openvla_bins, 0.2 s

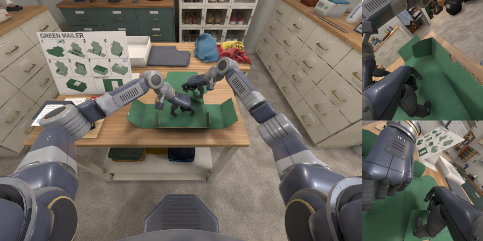R 59 -137 730, -9 55 83, -89 -41 17, 29, tips 18 17 107, 16 78 108, 6 44 75, -10 40 66, -21 39 60. L 7 -27 673, 2 58 81, -100 5 -2, 41, tips 14 -11 118, 15 -89 121, 7 -44 74, -10 -40 66, -21 -39 60. Base. Head 0 54. Camera 542, 0 -59 -81

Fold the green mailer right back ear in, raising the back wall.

120 134 138 128 128 128 80 128 130 128 128 126 128 128 128 128 128 128 128 128 128 128 128 128 128 128 128 128 121 128 128 128 127 129 128 128 128 128 128 128 128 128 128 128 128 128 128 128 128
